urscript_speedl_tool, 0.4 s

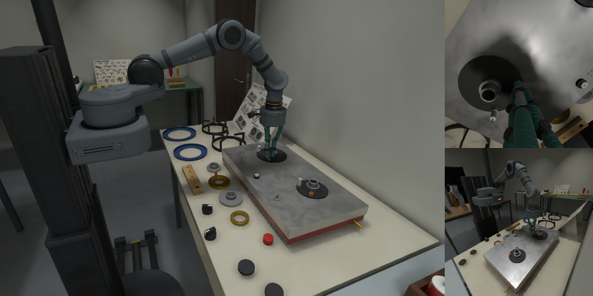R 198 477 899, 1 100 0, 27 0 -96, 10. Base. Camera 588, 0 45 89, 100 -1 0

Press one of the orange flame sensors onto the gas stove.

speedl(in_tool([0.002, -0.001, -0.005, 0.00, 0.02, 0.00]), a=5)
rq_move(255)
set_base([0.000, 0.000, 0.000])
